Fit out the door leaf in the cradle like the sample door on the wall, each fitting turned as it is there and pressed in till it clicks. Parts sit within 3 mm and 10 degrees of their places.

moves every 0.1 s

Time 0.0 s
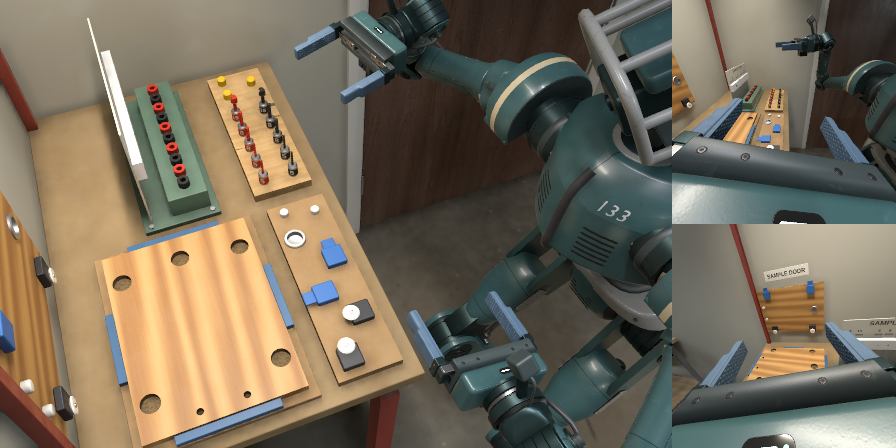C553 R494674451420506440440495580110e540730531 L537692360463507593591521535110e601750315

hold
B501498500
B505494498
B511487497
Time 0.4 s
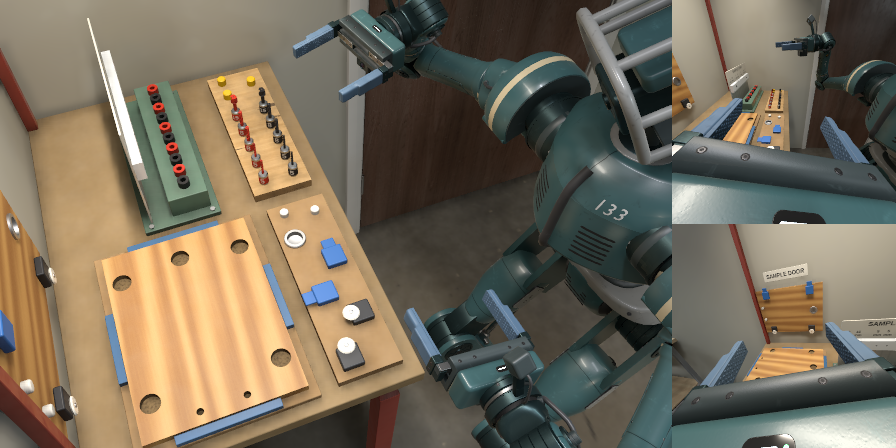C553 R493674453420506441440495580110e539730532 L535692362463507593591521535110e600750315

B516481495
B520475494
B524471493
B526467492
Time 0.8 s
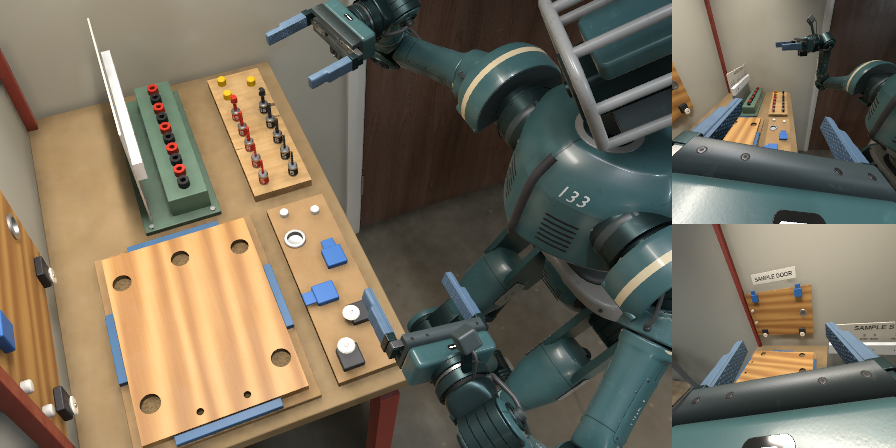C553 R480674461419506442442495581110e529730539 L521692370465507593592521533110e586750321

B528465492
B528465492
B528466492
B526468492
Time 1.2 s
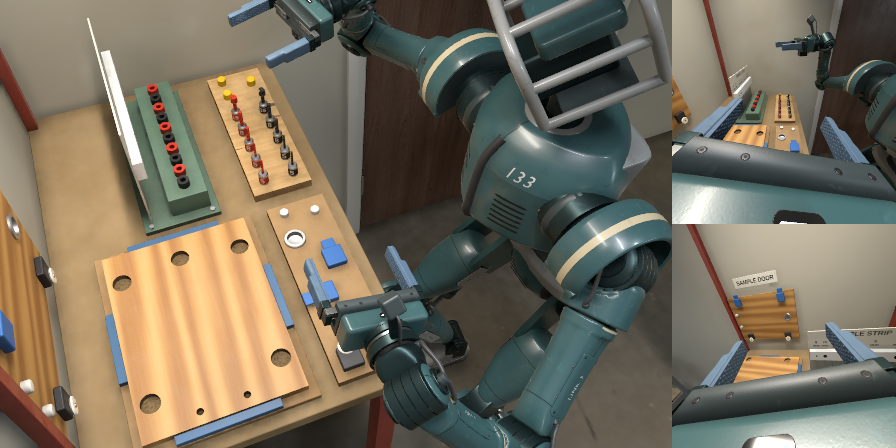C553 R464674474417506444444495583110e515730550 L502692381467507594593521531110e566750331

B524471493
B520475494
B516480495
B512485496
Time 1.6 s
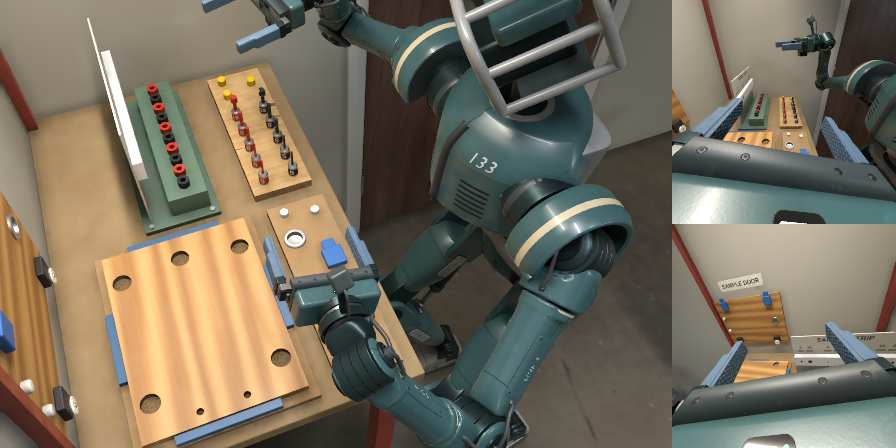C553 R453674483416506445445495583110e504730558 L490692389469507595593521529110e552750339

B507492498
hold
hold
hold
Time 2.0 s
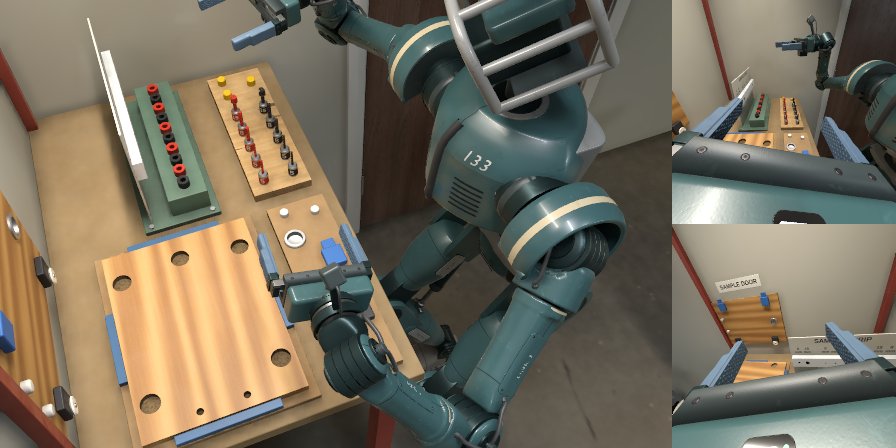C553 R452674483416506446445495584110e502730560 L488692390469507595593521529110e549750340

hold
hold
hold
L499504506499501496460
L498508513497501491460
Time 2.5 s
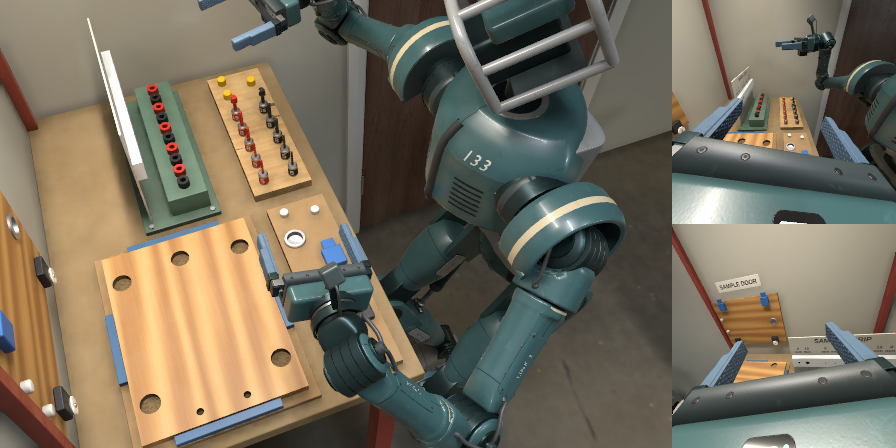C553 R452674483416506446445495584110e502730560 L488693391470508595594519528107e549750340

L497515525494501484460
L497522536492501478460
L498526543490499476460
L501528545488497476460
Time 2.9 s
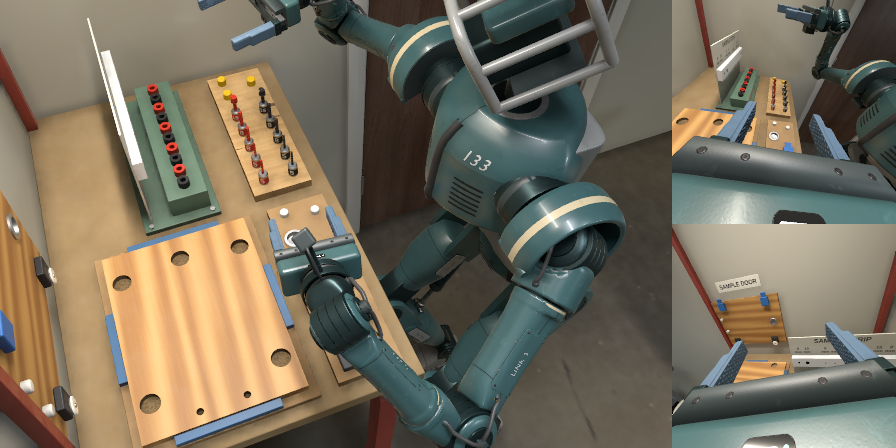C553 R451674483416506446445495584110e502730560 L487702405475527593596494527071e545746339

L504528545486494478463e483486504
L505529544485492480500e480486508
L506529543485491482500
L507530542485490483500
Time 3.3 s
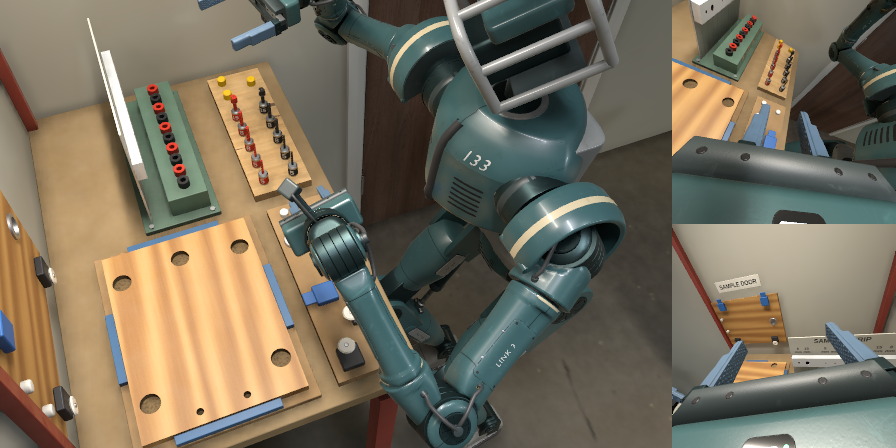C553 R452674483416506446445495584110e502729560 L489713422478551583589475538039e537739342

L507532541484488486500
L507533539484486488500
L507534537484484491500
L505535536484483494500
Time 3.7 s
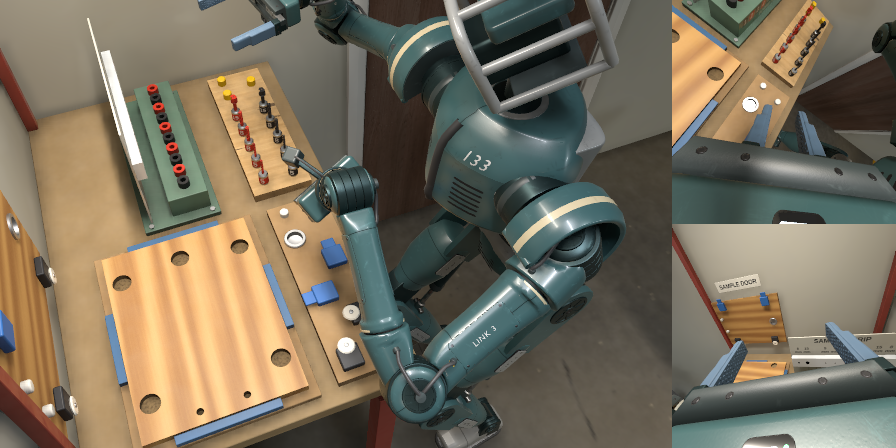C553 R452674483416506446445495584110e502730560 L493729441475575561572472564034e526732351

L502536535484483497500
L500537533485482500500e476492543
L495537530487482504500e481498543
L491534527489483508500
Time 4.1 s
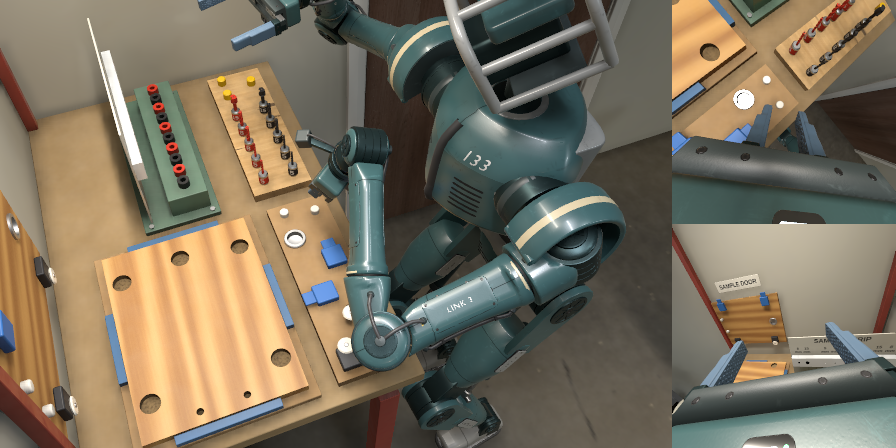C553 R452674483416506446445495584110e502729560 L492745456462586534552489585034e516729368

L490525519493487509500
L491515511497492507500
L494507504499496504500
hold
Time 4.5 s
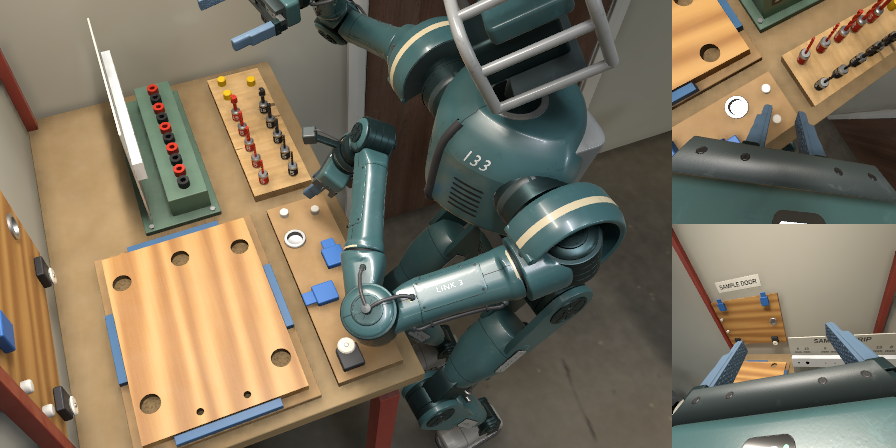C553 R452674483416506446445495584110e502729560 L489752462450583522540500591034e514729377

hold
hold
L500508498
L500517497
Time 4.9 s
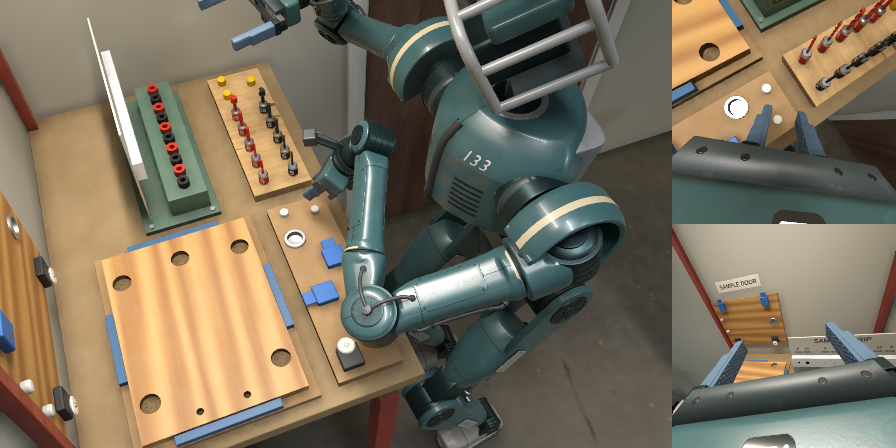C553 R452674483416506446445495584110e502730560 L489755461449583522540500591034e514730377

L500526497
L500530499
L500528499
L500521499
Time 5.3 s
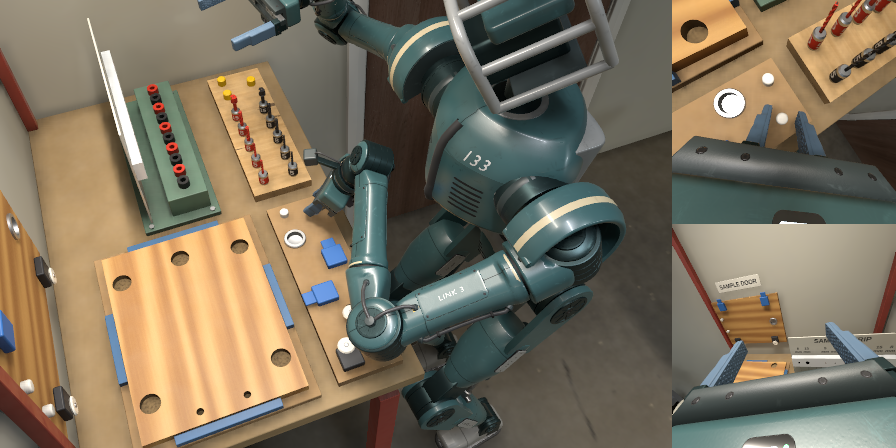C553 R451674483416506446445495584110e502730560 L489766460449583522541500591034e517735374

L500511500
hold
hold
L500500500500500500466
hold
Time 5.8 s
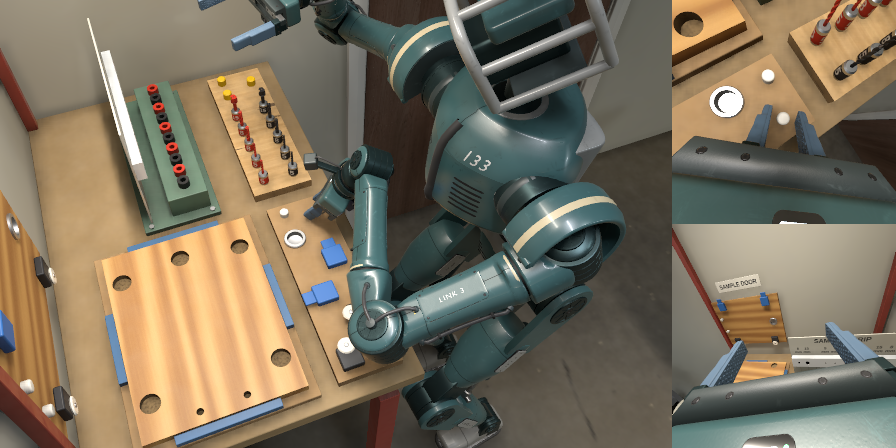C553 R452674483416506446445495584110e502730560 L489768460449583522541500591029e517737374

hold
hold
hold
hold
L500498500
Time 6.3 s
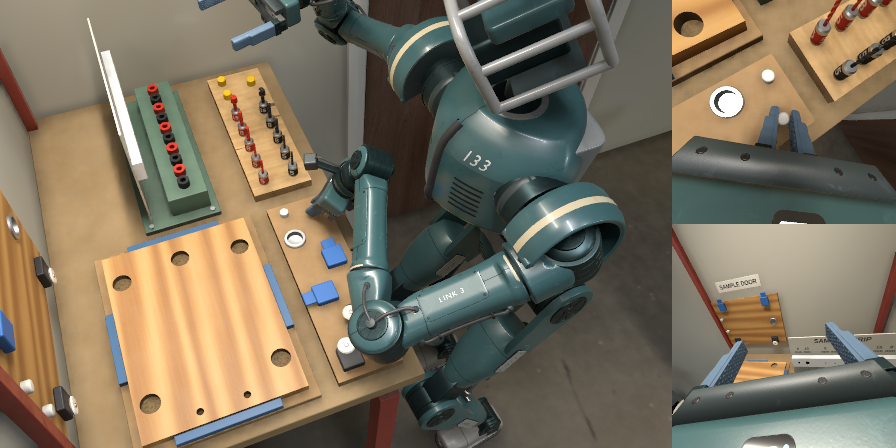C553 R452674483416506446445495584110e502730560 L489768460449583522541500591016e517737374

L500490500
L500481500
L500473497
L499471491
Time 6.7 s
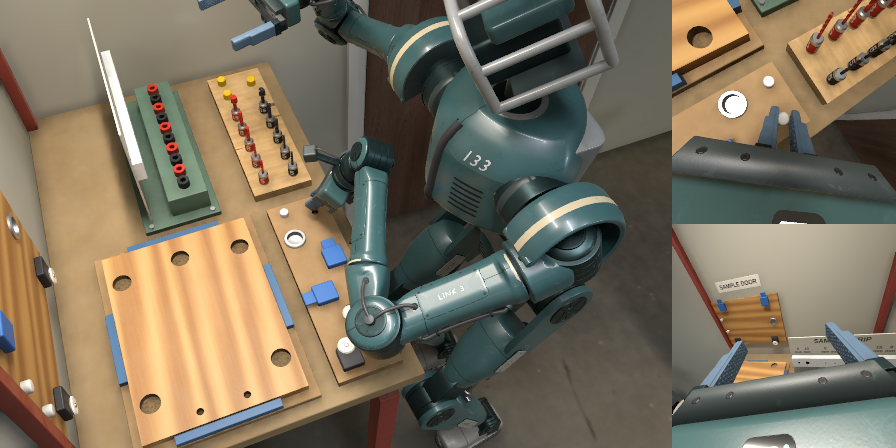C553 R451674483416506446445495584110e502730560 L489761460449583523541500591016e516733374

L495480475
L491492460
L489498449
L489500446
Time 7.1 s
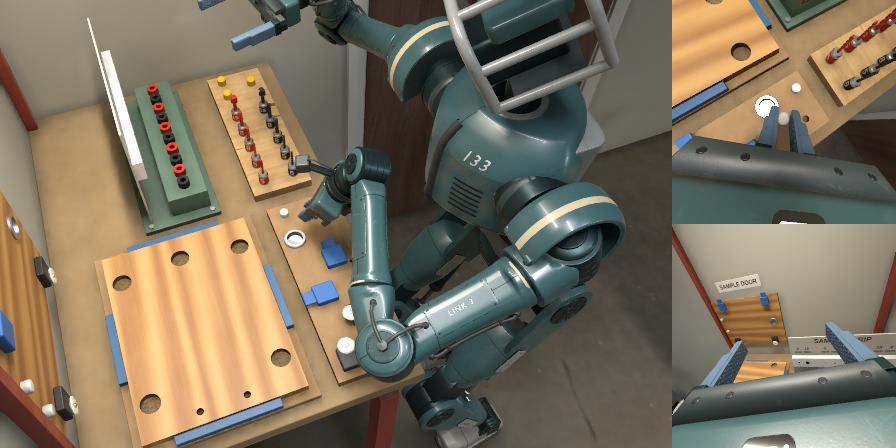C553 R451674483416506446445495584110e502730560 L485755445449583523541500591016e520731360

L489501445
L488500444
L488500444
L489500444
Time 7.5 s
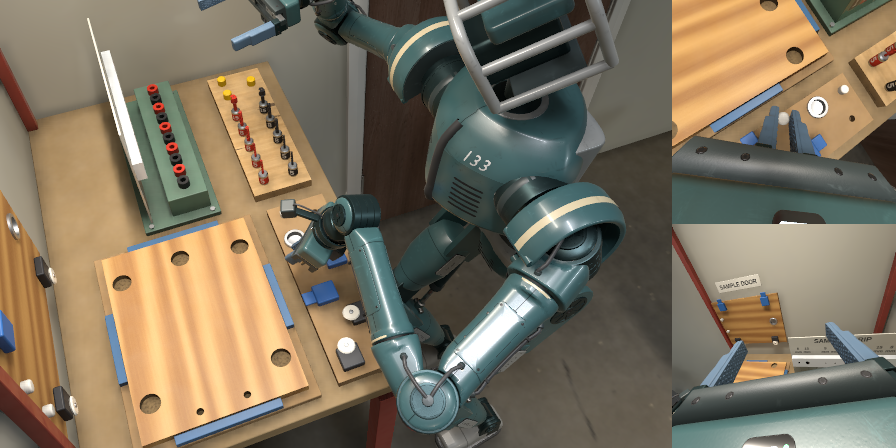C553 R452674483416506446445495584110e502730560 L480755421450583523541500591016e534730340

L488500444499500501500
L488500444
L488500445
L488500445
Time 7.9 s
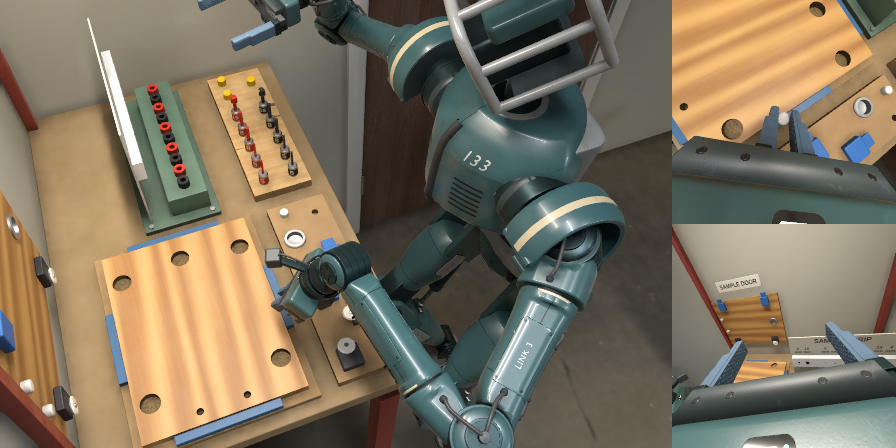C553 R452674483416506446445495584110e502730560 L475755396449583522541500591016e550728328

L488500444
L489501444e527492486
L489503445e523492489
L489505448
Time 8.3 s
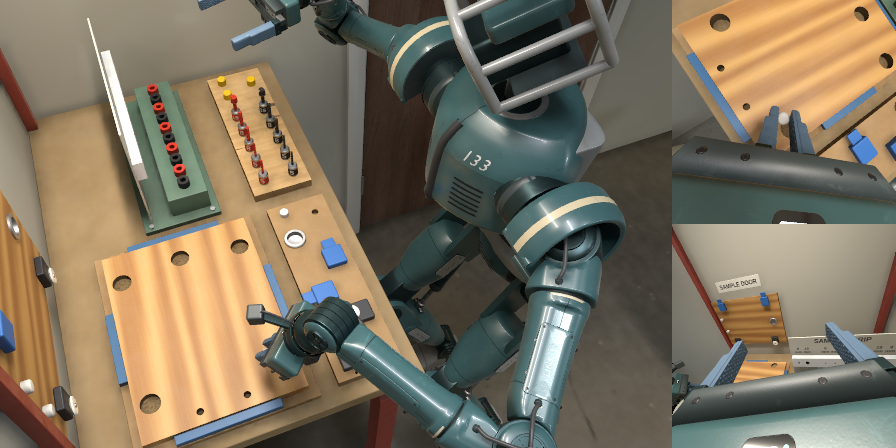C553 R452674483416506446445495584110e502730560 L470756375449583522541500591016e561725322

L491506459
L494505472
L497503486
hold
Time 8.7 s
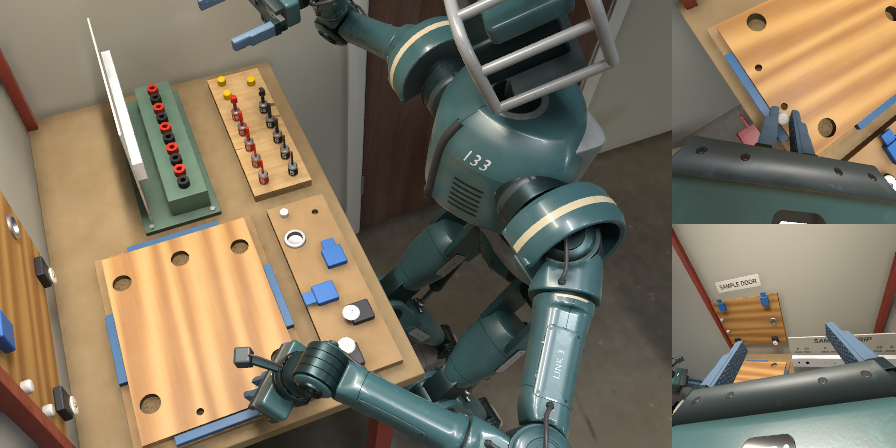C553 R452674483416506446445495584110e502730560 L467758360449583522541500591016e564724320

hold
hold
hold
L494504504
L488508508
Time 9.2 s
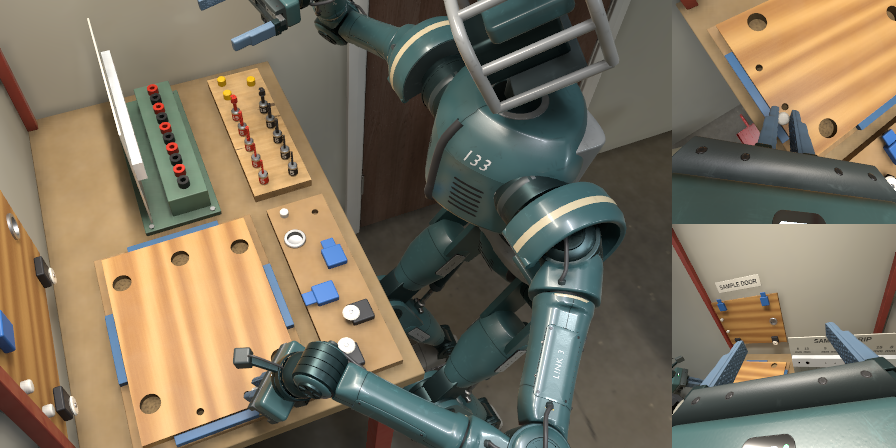C553 R452674483416506446445495584110e502730560 L466759360449583522541501591016e564725321

L487509508500500499500
L491508506
L495508503
L498509501
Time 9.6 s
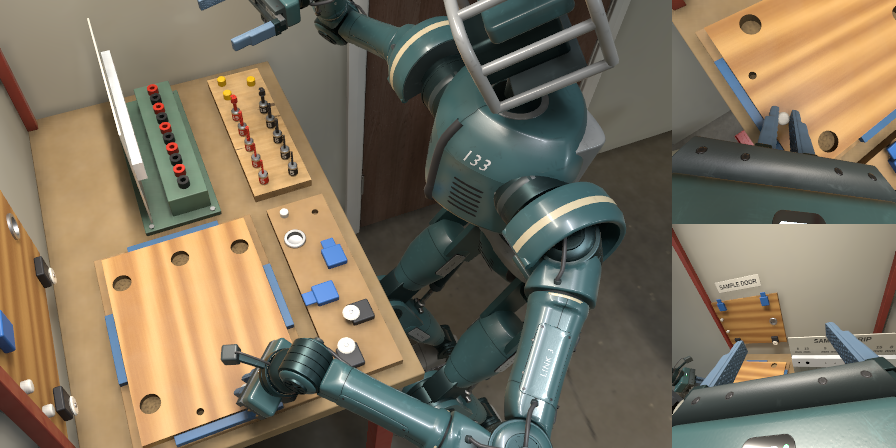C553 R452674483416506446445495584110e502730560 L462763363450584522541500591016e559727323

L500508500
L500507500
hold
L500501500
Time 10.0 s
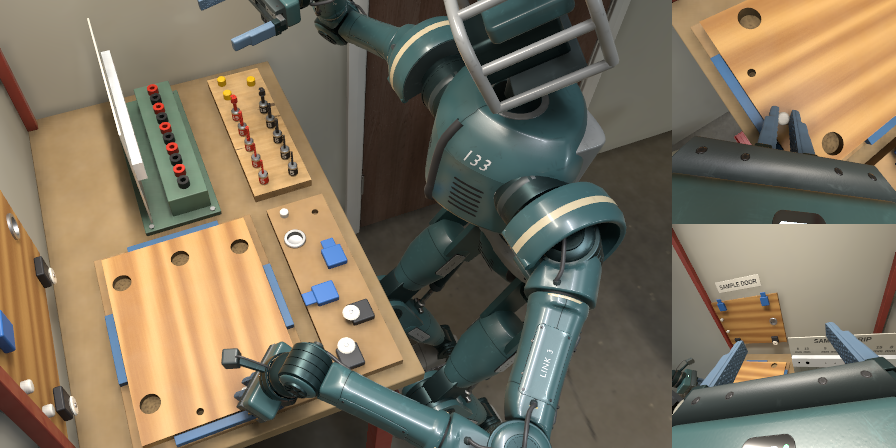C553 R452674483416506446445495584110e502730560 L462765363450584522541500591016e559728323

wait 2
L501505500500500499500
L501509500500500498500
L502512500500500497500
L503516501
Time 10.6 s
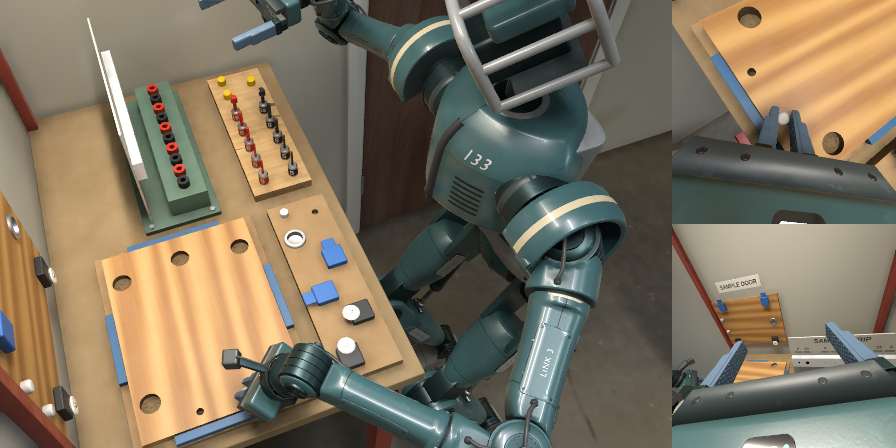C553 R452674484416506446445495584110e502730560 L462765362450584522541500591016e559728323

L503519501499500496500
L503521501
L504522501
L503521501
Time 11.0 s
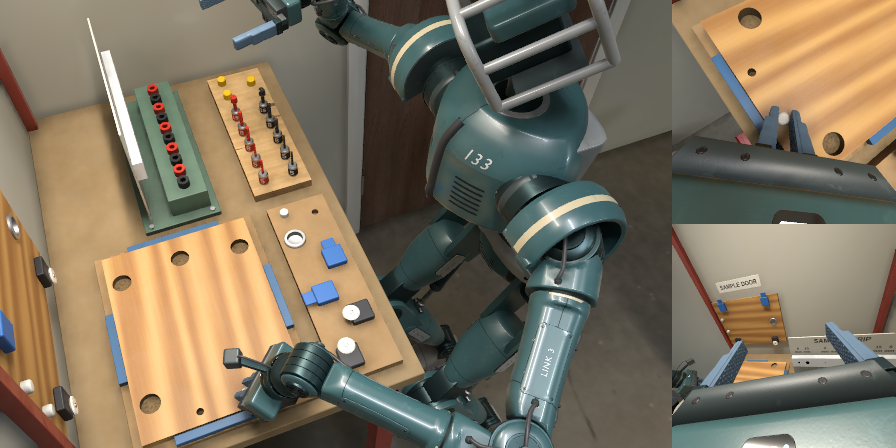C553 R452674484416506446445495584110e502730560 L462765362449583521540501591016e560728323

L502514501500501496500
L501507501500501497500
L501503500501500498500
L500499500501500500500
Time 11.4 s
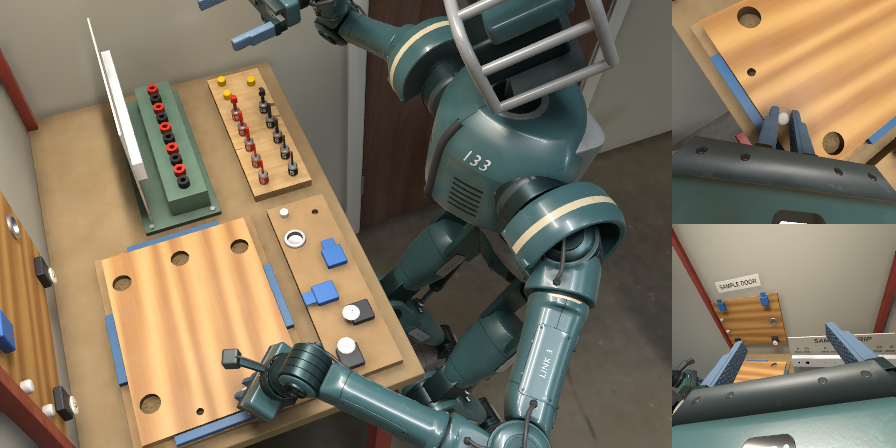C553 R451674483416506446445495584110e502730560 L462765362450584522541500591016e559728323

L500498500
hold
hold
L500498500500500500511
hold
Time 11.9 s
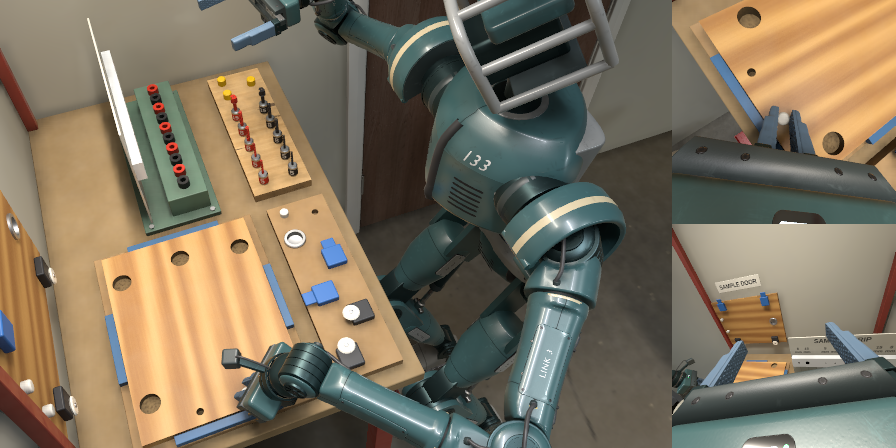C553 R451674483416506446445495584110e502729560 L462765362450584522541501591021e559728323

hold
hold
L500495500
L500485500
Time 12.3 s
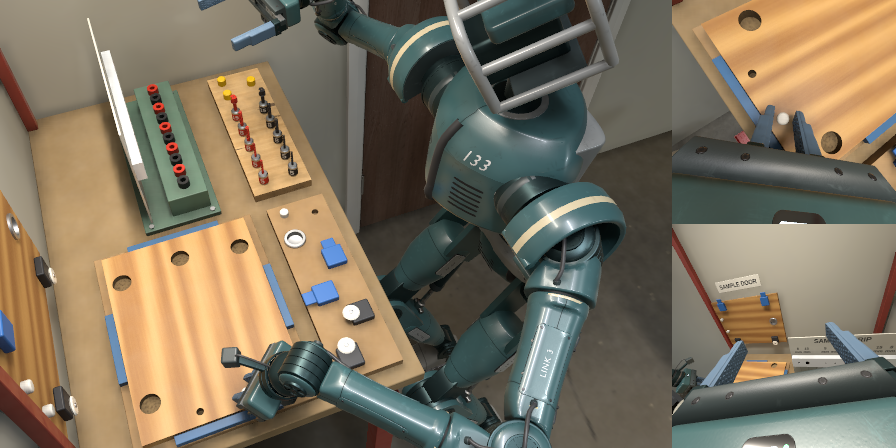C553 R451674483416506446445495584110e502730560 L462763362450584522541500591027e559727323

L502480504500501500500
L506483511500503500500
L511490523501507500526
L517495535501511501500
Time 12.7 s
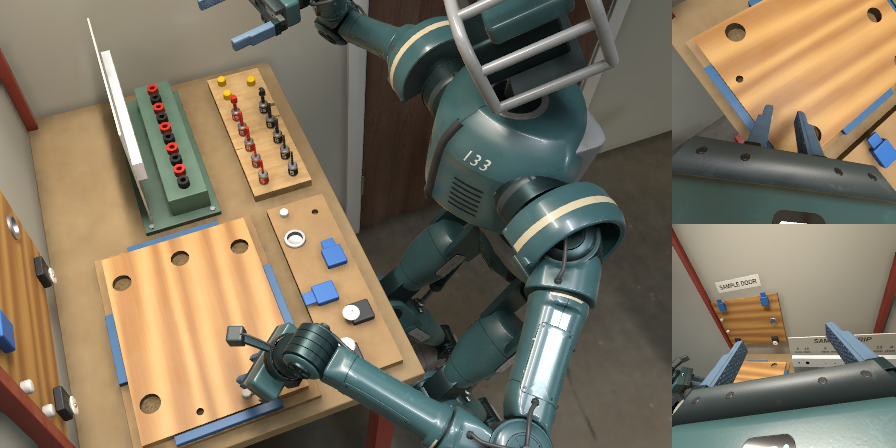C553 R452674483416506446445495584110e502730560 L464757367451584525546500589031e559725323

L522499545501514501500
L525500549501516501500
L526501550501516501500
L526501550501516501500e492502504
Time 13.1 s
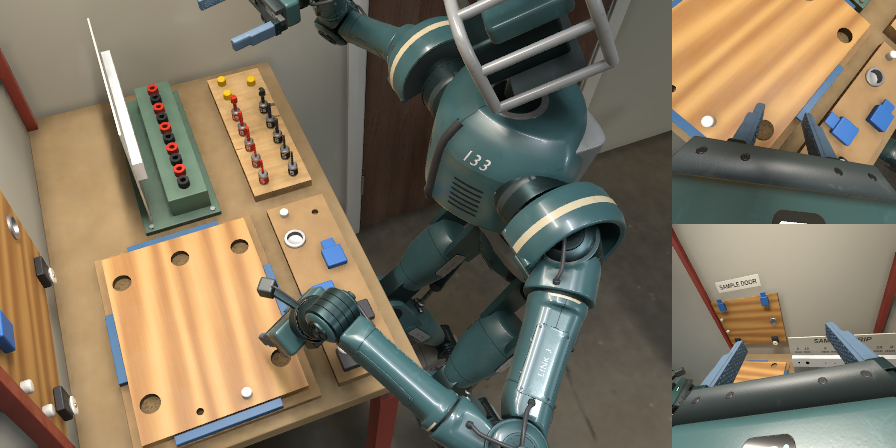C553 R452674483416506446445495584110e502730560 L476757390457582538566500575053e558727323

L525500549501516500500
L525500549501516500500
L526500550501516501500
L526501549501516501500
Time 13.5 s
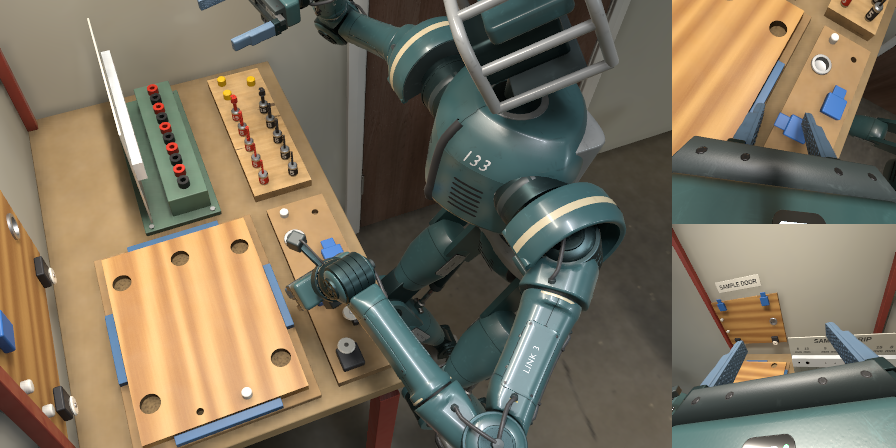C553 R452674483416506446445495584110e502729560 L488757412467581548582500557053e552729327

L525500548502516500500
L525500548502516500500
L522500541501513500500
L515500529501509500500
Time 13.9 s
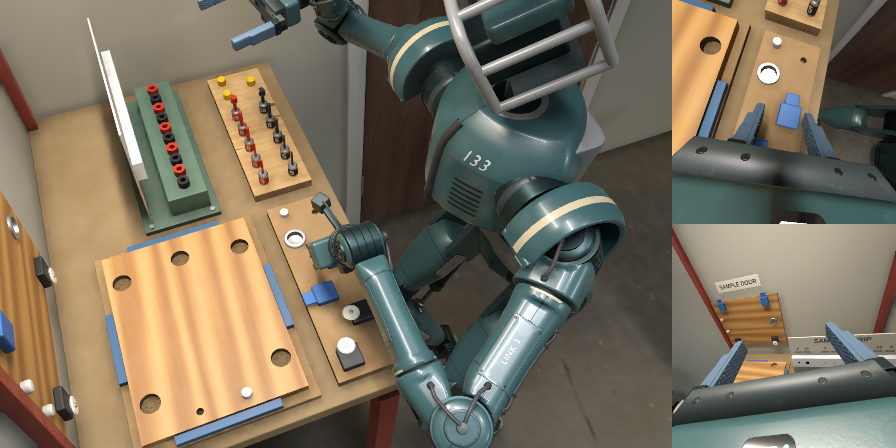C553 R451674484416506446445495584110e502729560 L497757430477580555592500539053e543732334

L509500516501505500500
L504500506
L501500501500501500500
hold
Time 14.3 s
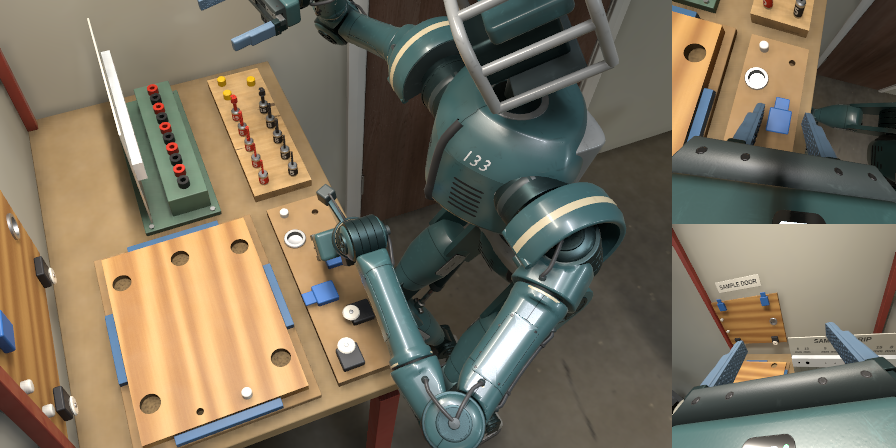C553 R452674483416506446445495584110e502730560 L499757433479580556594500535053e541733336

hold
L499505500
L499511500500500501500
L499519500
